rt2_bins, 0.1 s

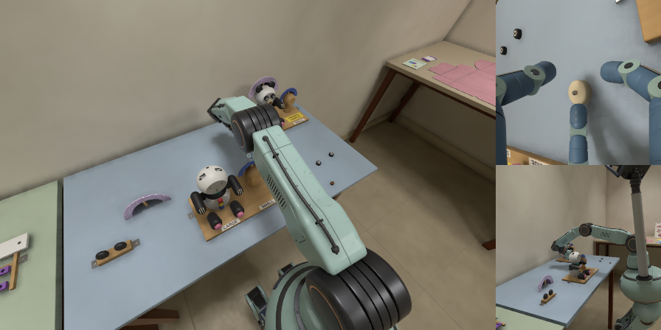R 486 -178 45, -65 -45 -61, 49 35 -79, 47, tips 0 -31 147, 27 16 146, -27 16 146. Base. Head -31 52. Camera 37 171 675, 53 -32 -79, -51 -86 0

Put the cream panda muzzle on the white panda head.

0 128 124 127 129 128 129 170 128 128 128 128 128 128 128 128 128 128 128 128 128 128
